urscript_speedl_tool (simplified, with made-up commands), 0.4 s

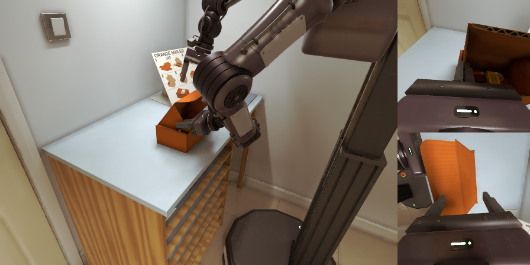R -10 280 855, -25 96 -11, -86 -17 49, 91. L -54 401 733, -85 34 40, 41 -5 91, 2. Base. Camera 513, 2 51 86, 100 -4 0

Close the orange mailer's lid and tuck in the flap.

right: speedl(in_tool([-0.029, -0.011, 0.113, 0.59, 0.00, -0.01]), a=5)
right: rq_move(45)
left: speedl(in_tool([0.000, -0.001, 0.001, 0.00, 0.00, 0.00]), a=5)
left: rq_move(255)
set_base([0.000, 0.000, 0.000])
